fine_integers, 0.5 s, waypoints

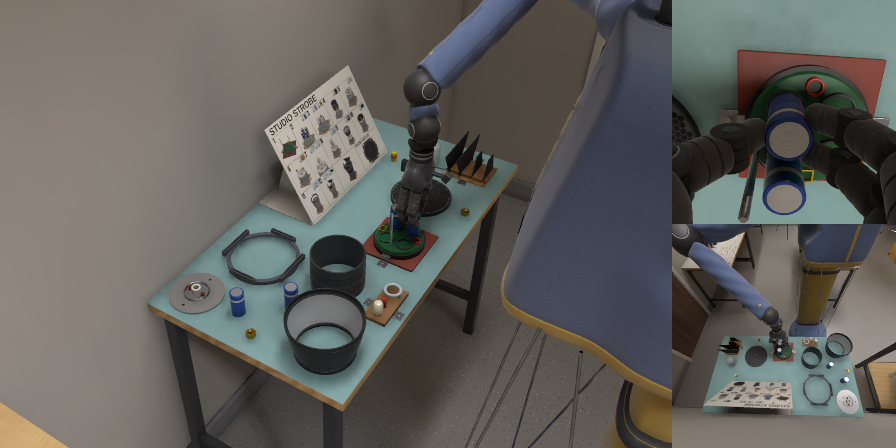R 549 -367 859, 0 2 -100, 0 100 2, 23, tips 0 -22 176, 15 24 178, -15 23 178. Base. Camera -36 996 2070, 40 -65 -65, -85 -52 0
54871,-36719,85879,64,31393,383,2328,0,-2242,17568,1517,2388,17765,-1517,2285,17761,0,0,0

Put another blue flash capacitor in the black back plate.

54846,-36700,90174,59,31380,385,4311,0,-3460,17647,1517,3534,17807,-1517,3518,17805,-9,64,1
